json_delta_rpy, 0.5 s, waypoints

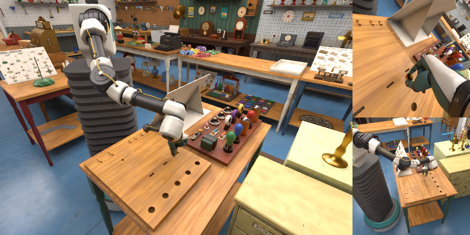R 321 -562 49, 1 0 -100, 43 90 0, 8, tips 15 31 124, 15 64 126, 7 45 63, -10 42 56, -22 42 51. Base. Camera 196 -1166 597, 18 84 -51, 98 -20 1

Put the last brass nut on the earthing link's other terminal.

{"arm": {"position": {"x": -39.9, "y": -2.1, "z": 0.6}, "rotation": {"roll": 0.2, "pitch": 0.2, "yaw": 19.9}, "grip": 0.00, "thumb": {"thumb_x": 1.0, "thumb_y": 11.2, "thumb_z": -3.7}, "index": {"index_x": 1.8, "index_y": -12.1, "index_z": -3.5}, "middle": {"middle_x": 0.0, "middle_y": 0.9, "middle_z": -0.9}, "ring": {"ring_x": 0.1, "ring_y": 1.9, "ring_z": -0.8}, "little": {"little_x": 0.5, "little_y": -0.4, "little_z": 0.5}}, "base": {"forward": 0.1, "left": 0.1, "turn_left": 0.0}}
